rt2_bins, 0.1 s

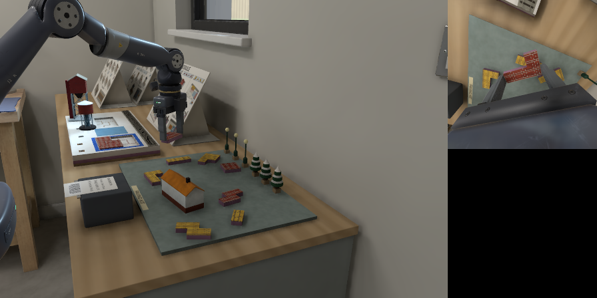R 612 243 110, 0 -1 -100, 79 62 0, 76. Base. Camera 317 -851 452, 37 87 -33, 92 -39 1

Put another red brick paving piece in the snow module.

0 120 146 128 128 128 147 92 128 128 128
